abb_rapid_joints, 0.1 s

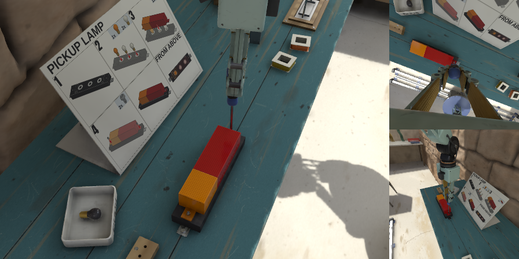R joints -27 49 84 0 46 11, 828 402 209, 0 0 -100, 26 -96 0, 32. Torso joints 243. Camera 623 1045 801, 28 -60 -75, -90 -43 0
MoveAbsJ [-26.7,49.3,84.5,0.0,46.1,11.5], vmax, fine, tool0;
g_MoveTo 31.6;
Set_torso [242.8];

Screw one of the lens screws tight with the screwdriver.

MoveAbsJ [-26.7,49.3,84.6,0.0,46.0,-8.8], vmax, fine, tool0;
g_MoveTo 22.6;
